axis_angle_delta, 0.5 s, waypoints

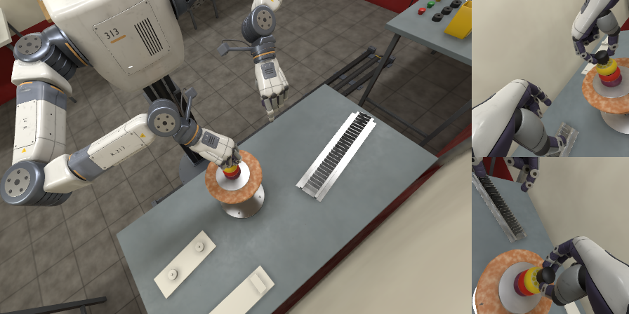R 500 14 1087, 0 0 -100, 78 63 0, 22, tips 15 28 124, 25 65 126, 6 64 125, -10 41 62, -21 40 56. L 467 198 1126, 12 -6 -99, -91 39 -14, 39, tips 15 -10 124, 15 -83 125, 7 -44 74, -10 -41 66, -21 -39 60. Base. Camera 797 -67 1634, -45 17 -87, 58 80 -15

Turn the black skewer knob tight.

right position: 0.0 0.1 0.0; rotation: 0.00 0.00 -1.00 48.8; gripper: 0.7; thumb: 0.3 2.3 -0.7; index: -0.2 -1.4 -0.4; middle: -0.1 -1.0 -0.4; ring: 0.0 0.0 -0.5; little: 0.0 0.1 -0.3
left position: 0.0 0.0 0.0; gripper: 3.8; thumb: 0.0 0.0 0.0; index: 0.0 0.1 0.0; middle: 0.0 0.0 0.0; ring: 0.0 0.0 0.0; little: 0.0 0.0 -0.1
base: 0.0 -0.1 0.0
